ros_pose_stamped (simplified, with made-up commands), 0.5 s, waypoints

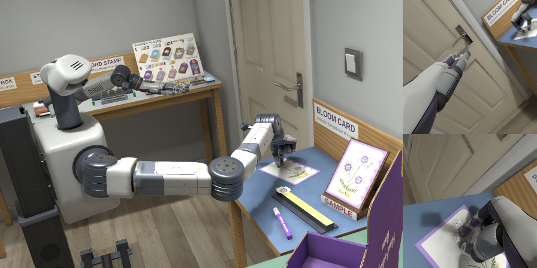R 722 -136 22, 3 2 -100, 87 50 3, 9, tips 14 23 124, 17 50 124, 6 45 63, -10 43 56, -21 42 51. L 477 302 194, 31 -14 -94, -85 40 -34, 29, tips 55 -104 74, 27 -143 97, 4 -153 102, -17 -145 97, -40 -123 85. Base. Camera -103 -1329 757, 37 85 -38, 88 -45 -13
right_pose: {position: {x: 0.7218, y: -0.1356, z: 0.0221}, orientation: {x: 0.501, y: 0.865, z: 0.015, w: 0.009}}
right_gripper: {position: 0.0091}
right_thumb: {thumb_x: 0.0136, thumb_y: 0.0233, thumb_z: 0.1241}
right_index: {index_x: 0.0172, index_y: 0.0497, index_z: 0.1240}
right_middle: {middle_x: 0.0062, middle_y: 0.0452, middle_z: 0.0631}
right_ring: {ring_x: -0.0101, ring_y: 0.0430, ring_z: 0.0559}
right_little: {little_x: -0.0212, little_y: 0.0419, little_z: 0.0509}
left_pose: {position: {x: 0.4769, y: 0.3017, z: 0.1939}, orientation: {x: -0.527, y: 0.832, z: -0.146, w: 0.093}}
left_gripper: {position: 0.0291}
left_thumb: {thumb_x: 0.0553, thumb_y: -0.1042, thumb_z: 0.0741}
left_index: {index_x: 0.0268, index_y: -0.1432, index_z: 0.0968}
left_middle: {middle_x: 0.0044, middle_y: -0.1534, middle_z: 0.1021}
left_ring: {ring_x: -0.0174, ring_y: -0.1445, ring_z: 0.0971}
left_little: {little_x: -0.0401, little_y: -0.1228, little_z: 0.0855}
base: {forward: 0.0000, left: 0.0000, turn_left: 0.000}

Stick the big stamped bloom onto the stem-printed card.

right_pose: {position: {x: 0.7222, y: -0.1353, z: 0.0073}, orientation: {x: 0.502, y: 0.865, z: 0.015, w: 0.009}}
right_gripper: {position: 0.0124}
right_thumb: {thumb_x: 0.0137, thumb_y: 0.0209, thumb_z: 0.1239}
right_index: {index_x: 0.0169, index_y: 0.0498, index_z: 0.1248}
right_middle: {middle_x: 0.0062, middle_y: 0.0447, middle_z: 0.0634}
right_ring: {ring_x: -0.0106, ring_y: 0.0426, ring_z: 0.0562}
right_little: {little_x: -0.0210, little_y: 0.0413, little_z: 0.0515}
left_pose: {position: {x: 0.4771, y: 0.3013, z: 0.1940}, orientation: {x: -0.527, y: 0.832, z: -0.146, w: 0.093}}
left_thumb: {thumb_x: 0.0553, thumb_y: -0.1046, thumb_z: 0.0743}
left_index: {index_x: 0.0268, index_y: -0.1430, index_z: 0.0973}
left_middle: {middle_x: 0.0043, middle_y: -0.1535, middle_z: 0.1020}
left_ring: {ring_x: -0.0180, ring_y: -0.1443, ring_z: 0.0974}
left_little: {little_x: -0.0402, little_y: -0.1227, little_z: 0.0855}
base: {forward: 0.0000, left: -0.0002, turn_left: 0.000}
